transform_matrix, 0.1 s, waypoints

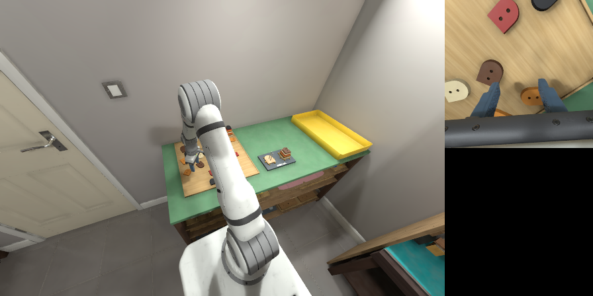R 577 30 865, 0 -1 -100, -77 64 0, 58. Base. Head -25 45. Camera -2 116 1578, 64 -30 -71, -42 -91 0
matrix: -0.636 -0.771 0.002 0.577 -0.771 0.636 -0.005 0.030 0.003 -0.005 -1.000 0.865; gripper: 0.058
base: 0.000 0.000 0.000
head: -0.434 0.785

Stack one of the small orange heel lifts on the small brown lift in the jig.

matrix: -0.645 -0.764 0.005 0.587 -0.764 0.646 0.000 0.077 -0.003 -0.004 -1.000 0.853
base: 0.001 0.000 0.000
head: -0.449 0.787
